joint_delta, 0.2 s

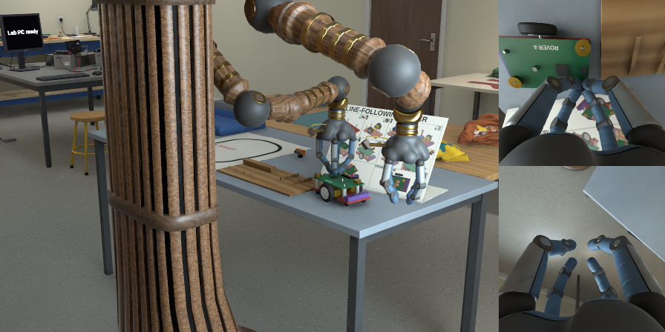R joints 99 77 -119 129 61 -76 47, 390 -469 900, 0 0 -100, 99 -17 0, 38, tips 0 -29 179, 29 0 179, 0 29 179, -29 0 179. L joints -87 49 90 99 -50 -96 -62, 556 -57 862, 0 0 -100, -62 78 0, 10, tips 0 14 179, 15 0 178, 1 -15 179, -15 0 179. Torso joints 443. Base. Camera -1030 -1512 1467, 61 74 -27, 77 -64 -1

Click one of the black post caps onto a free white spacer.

R500500500500500500500501t500500499i500500500m500500500r500500500 L500501499501499499499490t500491495i486500492m500512493r512501493 B500500500
